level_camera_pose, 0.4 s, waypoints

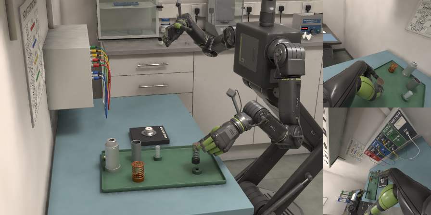R 74 373 1922, 30 6 -95, -92 27 -28, 96, tips 15 -12 123, 21 106 124, 4 106 125, -13 107 122, -28 104 102. L 120 619 1264, -77 58 25, 31 1 95, 12, tips 15 -27 124, 15 -64 126, 7 -44 70, -10 -40 62, -21 -39 55. Base. Camera 1519, 0 36 93, 100 0 0
R519593730530506405408527472096t500500500i500500500m500500500r500500500l500500500 L530655566423558525531501595012t500500500i500500500m500500500r500500500l500500500 B500500500

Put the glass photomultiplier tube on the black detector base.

R518593731 L518650586423558525531500595000t501484496i503516495m500500496r500500497l500500498
